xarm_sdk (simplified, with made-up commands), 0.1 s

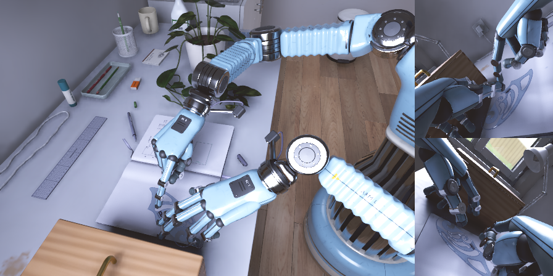R 716 -232 786, 8 4 -100, 91 41 9, 0, tips 35 119 85, 32 167 127, 6 62 69, -9 58 63, -21 57 56. L 700 -97 783, 8 -2 -100, -97 24 -8, 63, tips 75 -113 90, 29 -191 105, 6 -195 118, -17 -128 133, -23 -90 108. Camera 821 144 1317, -32 -61 -73, -87 50 -4
right.set_servo_cartesian([716.2, -232.0, 785.6, 175.0, -0.2, 114.1])
right.set_gripper_position(0)
right.move_thumb(34.7, 118.8, 85.2)
right.move_index(31.8, 166.8, 127.1)
right.move_middle(6.3, 62.1, 68.9)
right.move_ring(-9.1, 58.0, 63.0)
right.move_little(-21.1, 57.5, 56.5)
left.set_servo_cartesian([700.2, -96.7, 782.9, -175.3, -0.2, -103.9])
left.set_gripper_position(498)
left.move_thumb(74.7, -113.2, 90.0)
left.move_index(29.0, -191.1, 104.9)
left.move_middle(6.0, -195.0, 117.6)
left.move_ring(-16.8, -127.9, 133.3)
left.move_little(-23.4, -89.9, 108.2)

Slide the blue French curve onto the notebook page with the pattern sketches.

right.set_servo_cartesian([716.2, -232.0, 785.9, 175.0, -0.2, 114.1])
right.move_thumb(34.7, 118.7, 85.2)
right.move_index(31.9, 166.7, 127.3)
right.move_middle(5.9, 62.0, 68.6)
right.move_ring(-9.4, 58.3, 63.0)
right.move_little(-21.0, 57.5, 56.7)
left.set_servo_cartesian([700.1, -96.7, 782.9, -175.3, -0.2, -103.9])
left.set_gripper_position(415)
left.move_thumb(60.8, -138.6, 62.2)
left.move_index(29.0, -203.0, 89.1)
left.move_middle(4.5, -213.5, 98.0)
left.move_ring(-18.9, -199.6, 96.8)
left.move_little(-43.5, -171.4, 82.8)
